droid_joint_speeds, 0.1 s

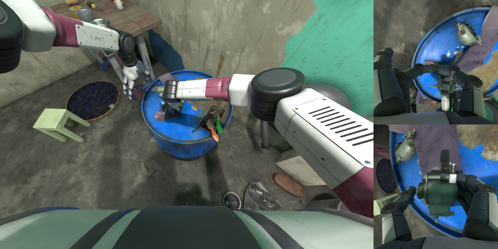R joints 112 -2 70 63 53 49 20, 774 92 98, 47 16 -86, -33 -88 -34, 80, tips 0 -50 145, 23 47 147, 0 47 147, -23 46 147. L joints 137 17 37 57 128 52 -20, 819 239 173, 8 0 -100, 70 -71 6, 3, tips 0 12 129, 23 -87 140, 0 -8 131, -23 -86 141. Torso joints 11. Camera 330 0 665, 47 0 -88, 1 -100 0

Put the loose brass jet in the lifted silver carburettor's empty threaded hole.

[-0.13, 0.25, 0.02, 0.44, -0.98, -0.16, 0.98, 0.49, 0.000, 0.000, 0.000, 0.000, 0.000, 0.000, 0.000, 0.000, 0.000, 0.000, 0.000, 0.000, 0.00, 0.00, 0.00, 0.00, 0.00, 0.00, 0.00, 1.00, 0.000, 0.000, 0.000, 0.000, 0.000, 0.000, 0.000, 0.000, 0.000, 0.000, 0.000, 0.000, 0.000]
